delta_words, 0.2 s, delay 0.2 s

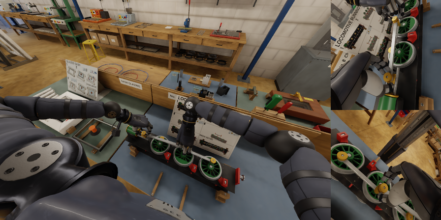R 107 539 236, 0 100 0, -24 0 -97, 31, tips 15 23 125, 24 69 125, 6 69 125, -10 40 66, -21 39 59. L -122 540 317, 0 100 0, -98 0 -19, 29, tips 15 -24 124, 24 -69 125, 5 -67 124, -10 -40 66, -22 -39 60. Base. Camera 720, 0 74 67, 100 0 0

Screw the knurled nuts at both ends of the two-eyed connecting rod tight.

R left 2 down 1 away 2 ccw 17 close 1t500500500i499500500m500500500r500500500l500500500 L left 1 ccw 18 open 1t500500500i500500500m501498501l501500500 B500500500
